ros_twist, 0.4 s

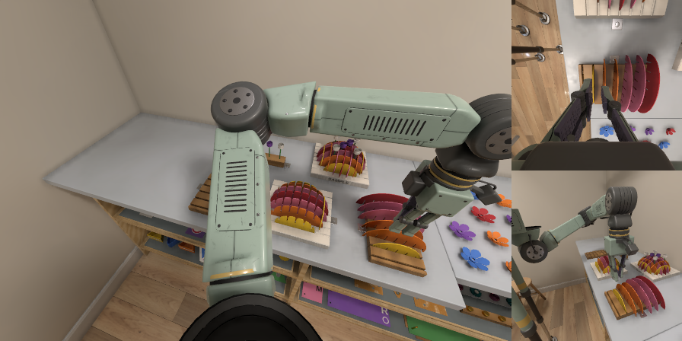R 456 -343 122, 0 1 -100, 93 -36 0, 15. Base. Camera 237 -5 514, 72 -4 -70, -6 -100 0

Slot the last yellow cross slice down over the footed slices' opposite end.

twist: {linear: {x: -0.041, y: -0.052, z: -0.095}, angular: {x: 0.00, y: 0.00, z: 0.00}}
gripper: {position: 0.015}
cmd_vel: {linear: {x: 0.000, y: 0.000}, angular: {z: 0.000}}
